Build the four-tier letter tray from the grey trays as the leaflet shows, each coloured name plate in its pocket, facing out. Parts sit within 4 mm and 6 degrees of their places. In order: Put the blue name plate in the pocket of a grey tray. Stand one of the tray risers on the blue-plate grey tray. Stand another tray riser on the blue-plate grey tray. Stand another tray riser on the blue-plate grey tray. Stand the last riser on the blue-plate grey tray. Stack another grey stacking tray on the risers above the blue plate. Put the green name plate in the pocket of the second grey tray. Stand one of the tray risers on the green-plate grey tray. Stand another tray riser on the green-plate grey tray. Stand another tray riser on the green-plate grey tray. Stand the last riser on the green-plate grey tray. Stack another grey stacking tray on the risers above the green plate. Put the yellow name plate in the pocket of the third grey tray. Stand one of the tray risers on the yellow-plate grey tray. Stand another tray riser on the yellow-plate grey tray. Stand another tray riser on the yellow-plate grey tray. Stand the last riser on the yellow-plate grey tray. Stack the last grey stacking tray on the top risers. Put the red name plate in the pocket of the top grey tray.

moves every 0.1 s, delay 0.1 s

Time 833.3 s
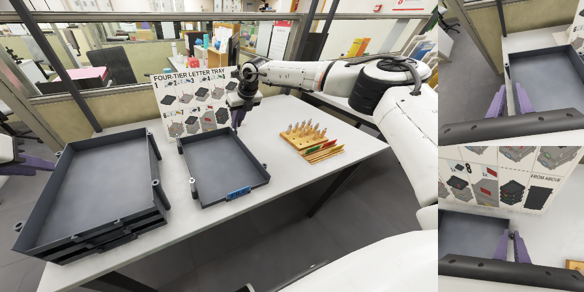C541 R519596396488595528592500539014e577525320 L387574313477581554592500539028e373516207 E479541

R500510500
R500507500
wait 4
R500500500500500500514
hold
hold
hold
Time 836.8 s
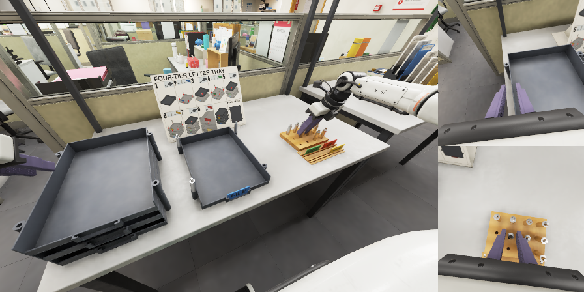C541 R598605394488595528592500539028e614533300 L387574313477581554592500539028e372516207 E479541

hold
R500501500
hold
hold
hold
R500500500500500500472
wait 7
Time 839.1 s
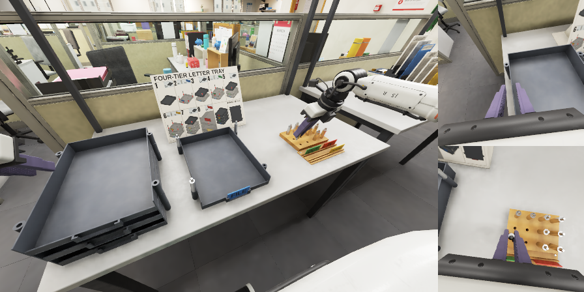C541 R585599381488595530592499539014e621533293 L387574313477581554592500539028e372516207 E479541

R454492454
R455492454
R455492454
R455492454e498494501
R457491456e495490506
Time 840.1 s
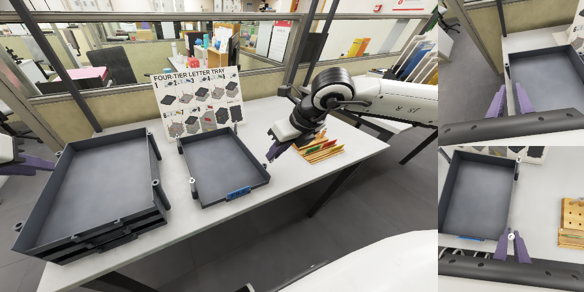C541 R544590339488595529592500539014e622530291 L387574313477581554592500539028e373516207 E479541

R499510499
hold
hold
hold
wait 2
R497501506 L500509500
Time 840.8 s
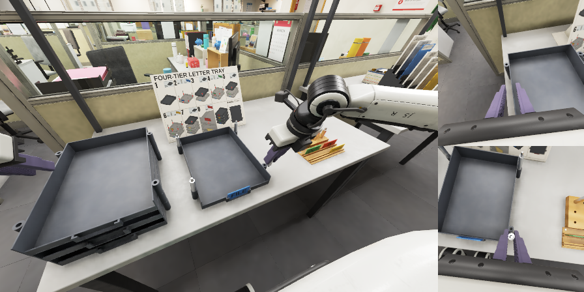C541 R544593339488595529592500539014e622530291 L387574313477581554592500539028e373516207 E479541

R495503512 L501519500
R495504511 L501525501
R497505506 L501525501
R499507502 L501519500
R500508501 L501513500
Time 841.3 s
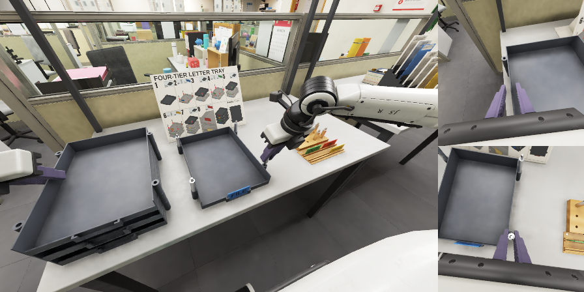C541 R542595343488595528592500539014e619529294 L388585313477581554592500539028e372519209 E479541

R500509500 L500506500
R500510500
R500507500
hold
L500500500
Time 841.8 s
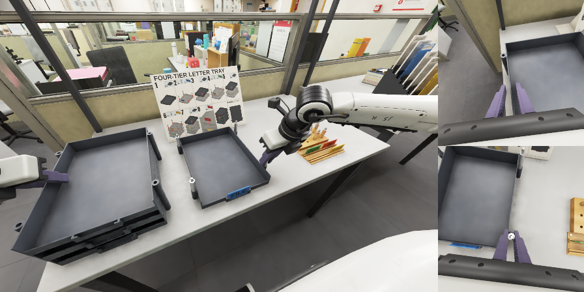C541 R542599343488595529592500539014e619530295 L388587313477581554592500539028e372520209 E479541

hold
hold
R500500500500500500514 L500500500500500500472
hold
hold
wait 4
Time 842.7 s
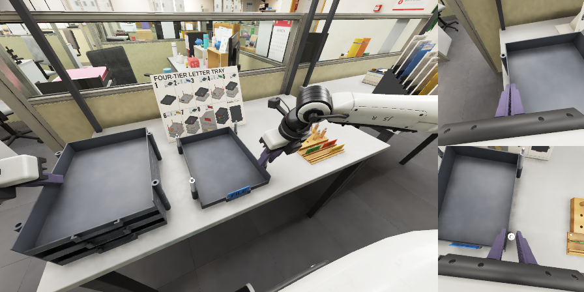C541 R542599343488595529592500539028e619530295 L388587313477581554592500539003e372520209 E479541

hold
R501498497 L500496500
R503494493 L500490500
R506489488500499500500 L507486503
R509484483 L518488508
R512483486499496499500 L528492512
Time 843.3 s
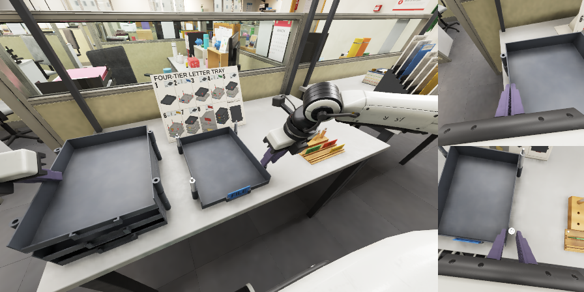C541 R544596339488595529592500540028e621531292 L390584314476581553592501539003e372519210 E479541

R514485496499490498500 L536493514501500498500
R517488506498485497500 L540493516501501497500e513485531
R523492513498481496500 L541494517e515486532
R527495516498478495500 L541494517502501497500e518489533
R530497518498476495500 L541494517e520489532
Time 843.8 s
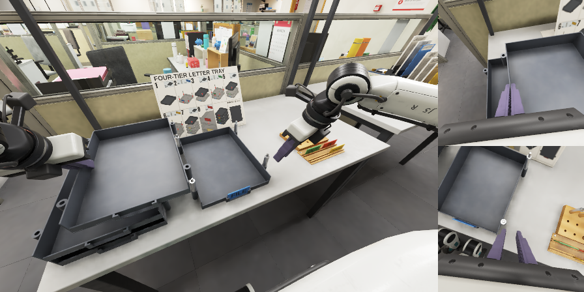C541 R554589340486596523579497562028e626533285 L410581322477581553592501540003e378511227 E479541

R531499519498476495500 L541494517e522490532
R531501518498476495500 L540494516
R531502518499475494500 L540494516
R531502518499475494500 L540494517
R531503518498476495500 L541494517
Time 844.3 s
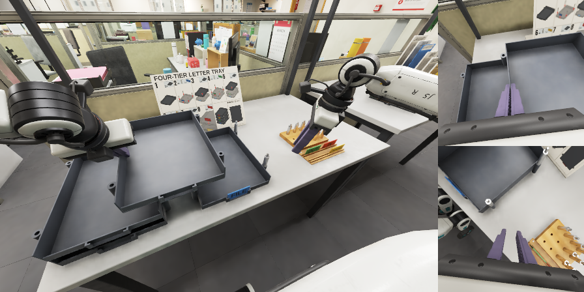C541 R571589350487598513542494591028e627534284 L432578332477581554592500539003e391506245 E479541

R532505519498476495500 L543494518501501497500
R532507519499475494500 L546493520e536496527
R531507518499475494500 L553492522
R531508518499476494500e492493510 L553491522
R530509518499477494500 L546493519
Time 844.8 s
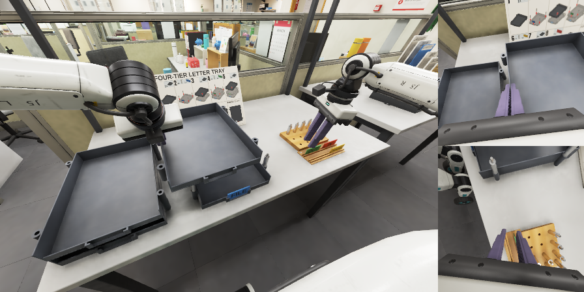C541 R588592361492600503496496600028e623532289 L458575343478581554592499539003e411503262 E479541

R526508516499479495500 L534499514502501497500
R521508512499482496500 L521507509
R516505509500487497500 L509512505
R510503507500492498500 L503513502
R506502504500496498500 L501509500
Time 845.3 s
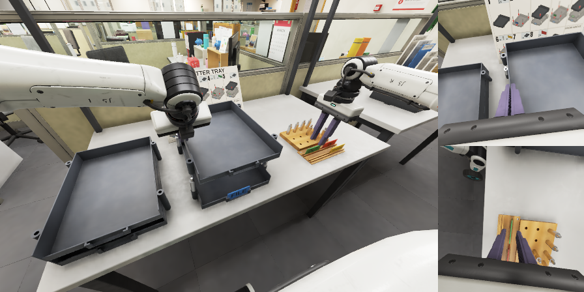C541 R600596368499600500463500593028e619530295 L471578349479581555592498539003e425506270 E479541

R502501501500498499500 L500503499
hold
hold
L500499500501499498500
hold
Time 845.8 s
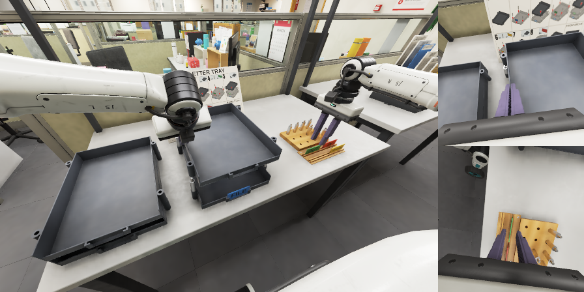C541 R601597368500600500461500592028e618530296 L471580349479581555592497539003e425508270 E479541

hold
hold
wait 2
R501507500 L499501500499500499500
R501514500 L497503499498500499500
R500519499500499500500 L498505500499500498500
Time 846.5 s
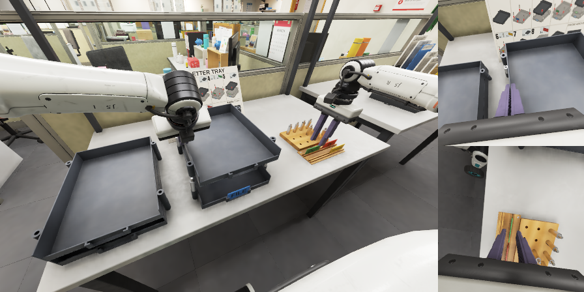C541 R601599369500600500461500592028e618530296 L470581349479582553592498539003e425508270 E479541

R499518499 L499505500
R500515499 L500504499
R501510500 L500504499
R500505500 L500504500
R500501500 L501503501
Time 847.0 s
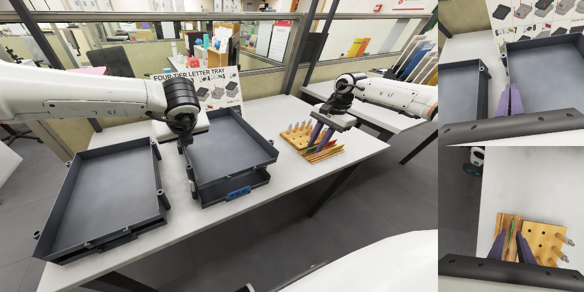C541 R601607368500600500460500592028e618532296 L470584348479582553592498539003e424510271 E479541

L501501500
L501500499
L501501499
L501502500
L501503500
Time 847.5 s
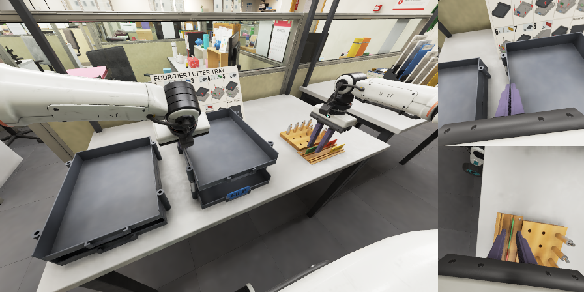C541 R601607368500600500460500592028e619532296 L470585348479582553592498539003e424510271 E479541

L500502500
hold
L501499500
L501499500
hold
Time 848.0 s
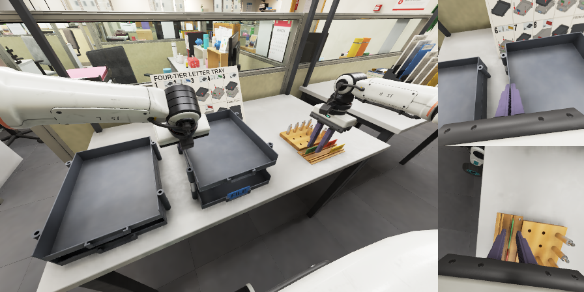C541 R601607368500600500460500592028e619532296 L470586348479582553592498539003e424511271 E479541

hold
L500499500500500499500
L501500500
L501501500500500499500
R500500500500500500472 L501502500499500501525
hold
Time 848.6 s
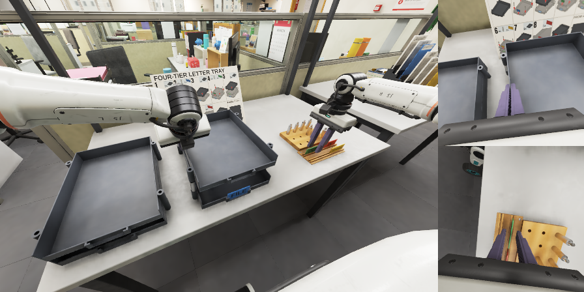C541 R601607368500600500460500592028e619532296 L470587349478582553592499539003e425511272 E479541

hold
hold
hold
hold
R500499500 L500499499
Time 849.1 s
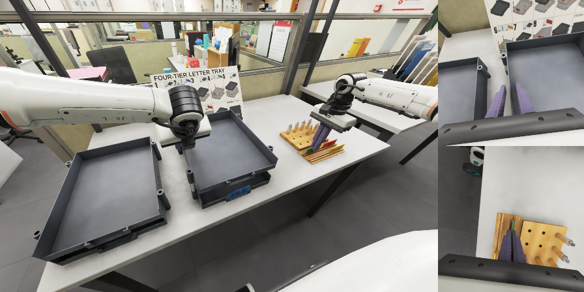C541 R601607368500600500460500592002e619532296 L470587349478583552592500539028e426511272 E479541

R499493500 L501493496
R498485499 L503486492
R490476494 L505479489e501484494
R481469487500500499500 L504475487
R472461483501500498500 L496482487
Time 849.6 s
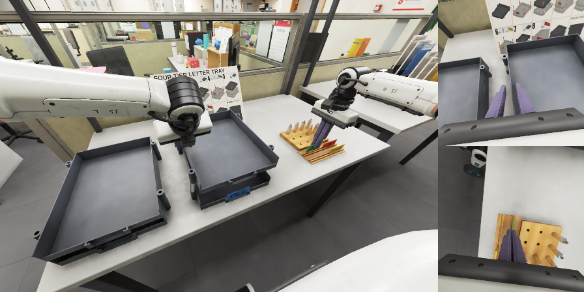C541 R599601367500600500460500592002e619531295 L471581346478583552592500539028e425507270 E479541

R466455479 L485492489
R463453477500501498500 L470500488
R461455476e494484504 L457504485
R457461473499500498500 L449505483500500501500
R454467471500500498500 L446506482501500501500
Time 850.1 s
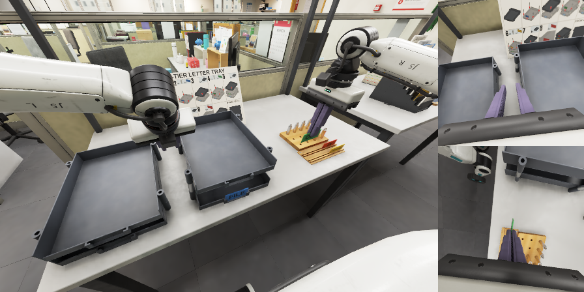C541 R581577356503600503461499592002e619526293 L460577338478583552592500539028e413504263 E479541

R450478469500500498500 L446506481e458502467
R447488467 L446506481e461503464
R445496466500500499500 L446506482e463508463
R444502466500501499500 L446506482e465510460
R444506466500501499500e470480518 L446506481
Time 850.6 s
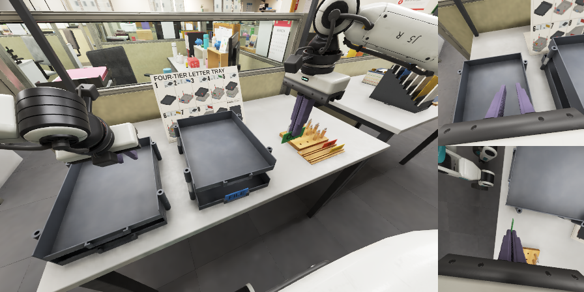C541 R554566339508600504461499592002e612517299 L430580328478582553592500539028e390506244 E479541

R445508466e466480518 L446506482
R448509468499500500500e463483518 L447506482501500501500
R453510471499500499500e461486517 L448505482
R464512478e469491512 L455505485
R477514486 L463504488
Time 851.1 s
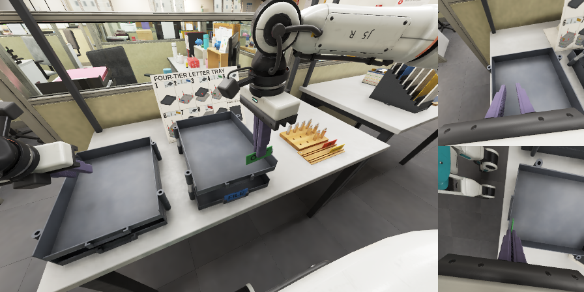C541 R526570321512599505462500592002e592507309 L400584317478581554592500538028e375514219 E479541

R489515493500500501500 L476503492
R496514498 L485501495
R499509500 L493501497
L498500499
L500500500
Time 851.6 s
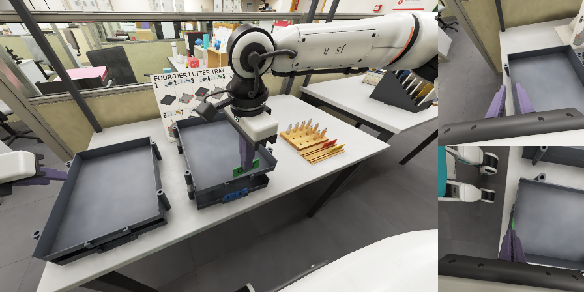C541 R519577317511599505461500592002e587508312 L388585313477581554592500539028e372519209 E479541

hold
hold
hold
hold
hold
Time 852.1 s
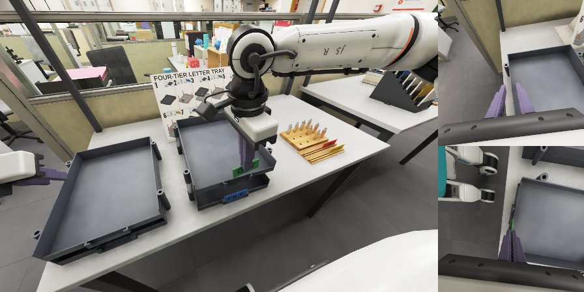C541 R519577317511599505462500592002e587508312 L388585313477581554592500539028e372519209 E479541

hold
hold
R498500497500501500500
R495500494500503500500
R494499494500503500500
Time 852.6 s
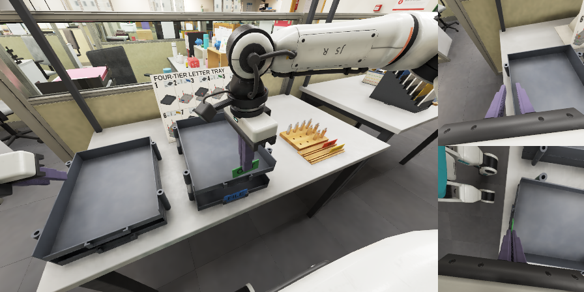C541 R519577316511599505463500593002e587508312 L388585313477581554592500539028e372519209 E479541

R495499495500502500500
hold
R499500499
hold
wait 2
R499504499
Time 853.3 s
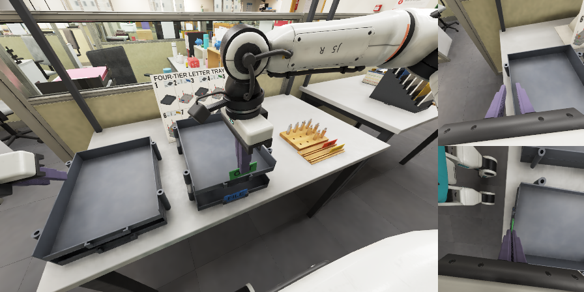C541 R517577314511599504465500594002e584507312 L388585313477581554592500539028e372519209 E479541

R498507499499501500500
R498507499
R499506500
R498504501
R497502503
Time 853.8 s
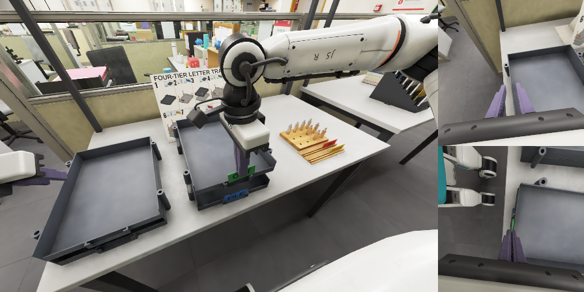C541 R516579314511599504466501594002e584508313 L388585313477581554592500539028e372519209 E479541

R496501502
R495500499
R494500498
R495501498500500501500
R497501499500500504500
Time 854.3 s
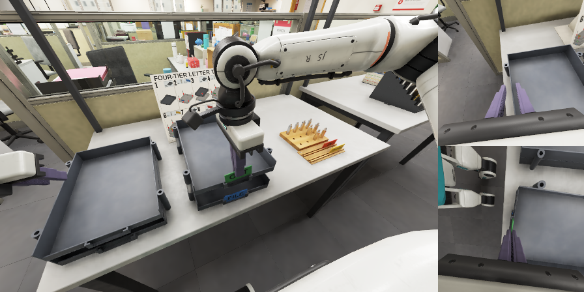C541 R514580314512599503466501594002e581508314 L388585313477581554592500539028e372519209 E479541

R499502500499500506500
R501503501498500506500
R501504501497500505500
R501503500498500504500
hold
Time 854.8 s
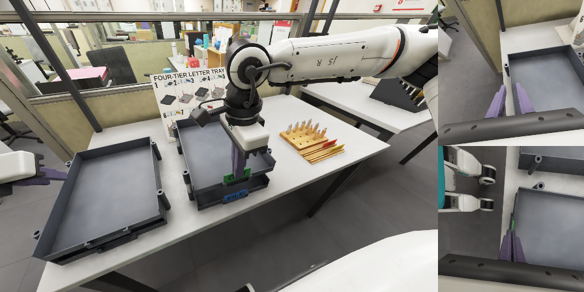C541 R513582314503600500466501594002e587511313 L388585313477581554592500539028e372519209 E479541

hold
hold
hold
R500503500
R501506500500500501500
